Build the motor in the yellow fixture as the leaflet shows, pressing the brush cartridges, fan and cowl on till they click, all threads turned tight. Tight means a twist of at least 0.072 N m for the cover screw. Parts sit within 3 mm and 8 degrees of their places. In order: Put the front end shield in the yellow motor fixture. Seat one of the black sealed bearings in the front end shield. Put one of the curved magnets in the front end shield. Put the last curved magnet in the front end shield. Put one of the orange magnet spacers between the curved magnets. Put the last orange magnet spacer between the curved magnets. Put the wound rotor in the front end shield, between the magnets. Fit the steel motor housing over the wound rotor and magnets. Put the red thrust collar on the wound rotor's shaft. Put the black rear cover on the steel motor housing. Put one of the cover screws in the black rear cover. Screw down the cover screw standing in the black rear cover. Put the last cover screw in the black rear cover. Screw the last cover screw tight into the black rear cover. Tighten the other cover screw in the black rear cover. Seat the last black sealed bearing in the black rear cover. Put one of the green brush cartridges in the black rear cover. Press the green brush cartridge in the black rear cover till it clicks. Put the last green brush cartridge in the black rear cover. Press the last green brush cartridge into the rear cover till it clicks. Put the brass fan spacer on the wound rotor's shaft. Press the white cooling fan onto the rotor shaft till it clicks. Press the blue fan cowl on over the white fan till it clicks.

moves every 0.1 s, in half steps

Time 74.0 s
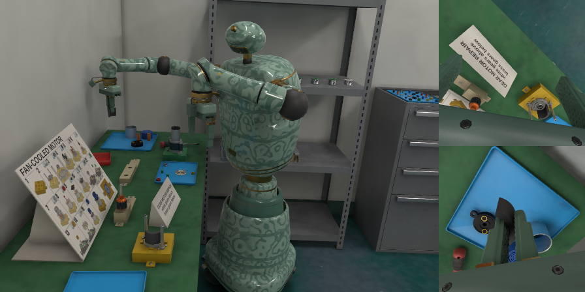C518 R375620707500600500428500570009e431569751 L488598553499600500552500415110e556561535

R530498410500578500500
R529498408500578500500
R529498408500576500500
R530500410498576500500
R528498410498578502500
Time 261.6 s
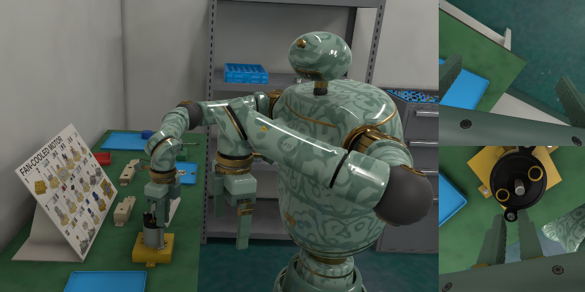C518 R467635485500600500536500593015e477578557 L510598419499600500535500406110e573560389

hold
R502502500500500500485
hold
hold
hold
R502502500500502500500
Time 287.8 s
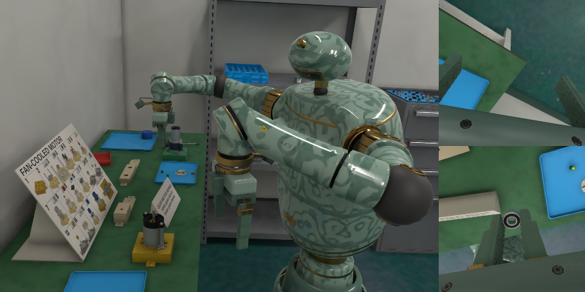C518 R452615583500600500503500600019e503569637 L510598419499600500535500406110e573560389

R513500368500498500500
R515502368
R514500366498498500500
R513500368
R513500368498498500500
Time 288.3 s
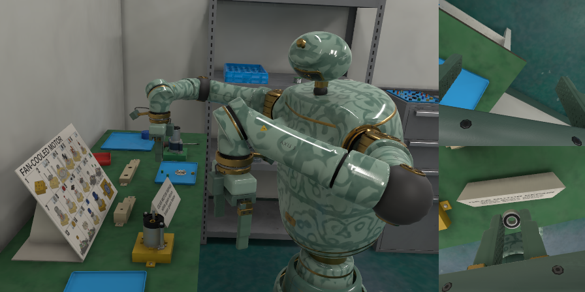C518 R455615548499600500501500600019e486568617 L510598419499600500535500406110e573560389

R513500368
R513500368500498500500
R513500368
R513502370498498500500
R512504375
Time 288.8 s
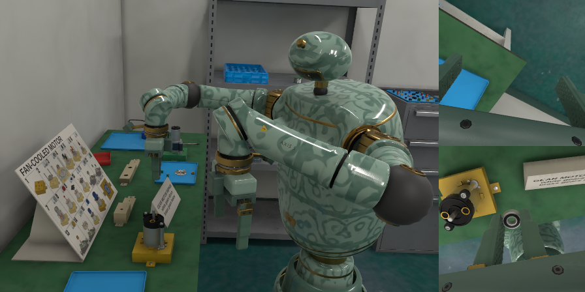C518 R458616517500600501500499600019e475568587 L510598419499600500535500406110e573560389

R511510381498498500500
R511516389
R508522412
R505528446
R503526475
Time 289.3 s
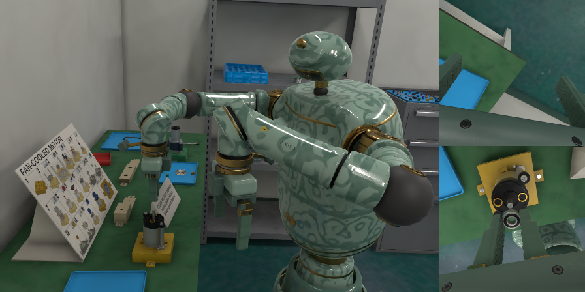C518 R460621492500600500499500600019e476570563 L510598419499600500535500406110e573560389

R500514492
hold
hold
hold
R500504502
R500508502
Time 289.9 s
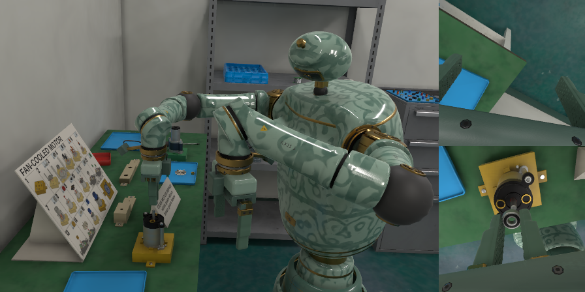C518 R460623491500600500499500600019e476572562 L510598419499600500535500406110e573560389

R500512502
R498510502
R498510502
R500510502498500498500
R500510502
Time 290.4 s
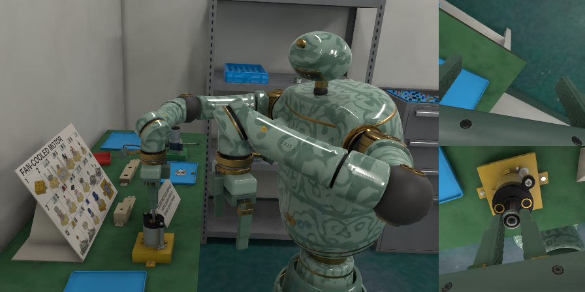C518 R460626492501600499499501600019e476574562 L510598419499600500535500406110e573560389

R500510502
R500510502
R500510500
R500510500
R502510500
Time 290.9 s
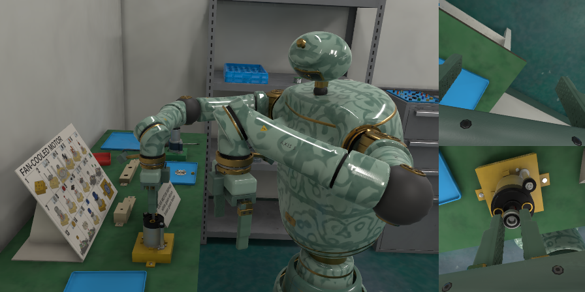C518 R460629492501600499499501600019e476576563 L510598419499600500535500406110e573560389

R502510502
R500510502
R500510502
R502510500
R502510500
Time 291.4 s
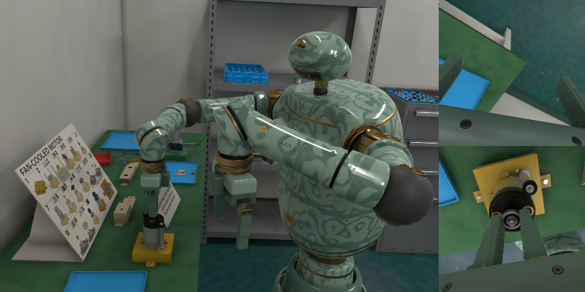C518 R460632492501600499499501600019e476578563 L510598419499600500535500406110e573560389

R500508500
R500508500
R502508500
R502508502
R500508502
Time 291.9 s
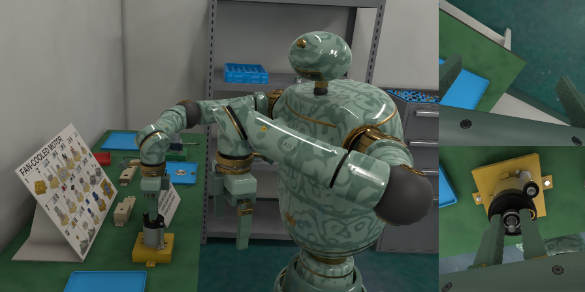C518 R460634492501600499499501600019e476579563 L510598419499600500535500406110e573560389

R500506500
R500502500
hold
hold
R500500500
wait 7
R500500500500500500510
hold
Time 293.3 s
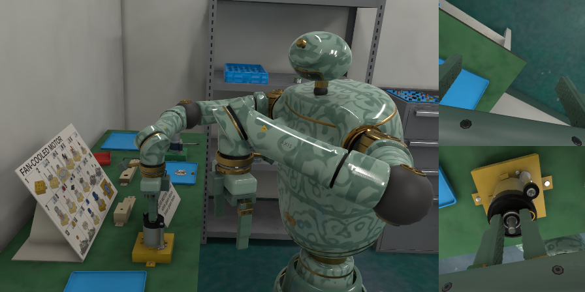C518 R460635492501600499499501600019e476579563 L510598419499600500535500406110e573560389

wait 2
R502498500
R502496500
R502492500
R500488502
R500486502
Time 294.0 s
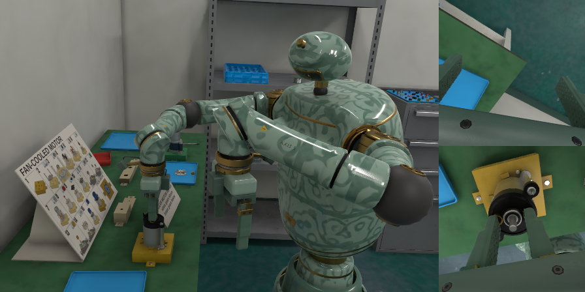C518 R460633492501600499499501600029e476579563 L510598419499600500535500406110e573560389

hold
hold
R502498500500498500482
hold
hold
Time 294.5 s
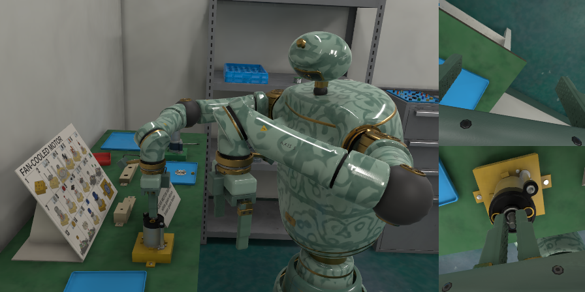C518 R460632492501600499498501600011e476578563 L510598419499600500535500406110e573560389

R500502500
R500506500
R500510502
R500514502
R502518502
